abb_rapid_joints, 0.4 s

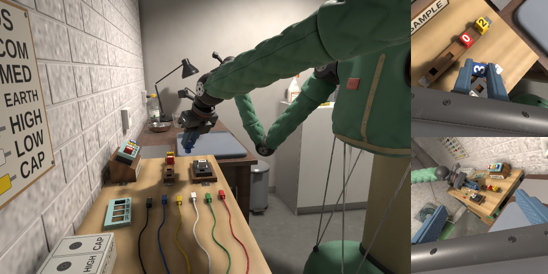R joints 19 29 34 131 -90 92 6, 583 -422 300, 64 73 -23, 63 -68 -38, 110. L joints 104 34 -113 106 -86 38 5, 797 -22 101, 24 -52 -82, -91 -42 0, 23. Torso joints 572. Base. Camera 947 765 320, -24 -94 -25, -97 26 -2
T_ROB_R: MoveAbsJ [18.8,29.1,34.2,131.5,-89.5,91.8,6.0], vmax, fine, tool0;
T_ROB_R: g_MoveTo 110.0;
T_ROB_L: MoveAbsJ [104.3,34.0,-113.1,105.7,-85.8,37.7,5.1], vmax, fine, tool0;
T_ROB_L: g_MoveTo 22.7;
Set_torso [572.4];
Set_base [0.0,0.0,0.0];

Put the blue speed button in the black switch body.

T_ROB_L: MoveAbsJ [96.7,35.7,-104.1,102.7,-67.9,48.7,-35.0], vmax, fine, tool0;
T_ROB_L: g_MoveTo 0.0;
Set_base [0.1,0.0,0.0];
